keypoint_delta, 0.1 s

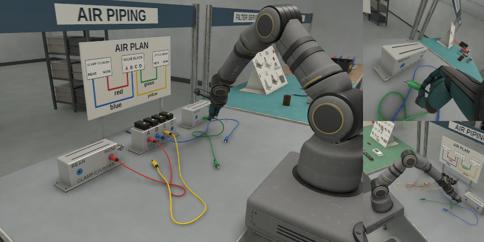R 123 390 1057, -27 96 12, 44 1 90, 0, tips 14 30 90, 16 45 92, 5 37 53. Base. Camera 450, 0 35 94, 100 -1 0

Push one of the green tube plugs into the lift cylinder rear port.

R497520521504500512517500514t502509496i502491495m500500500
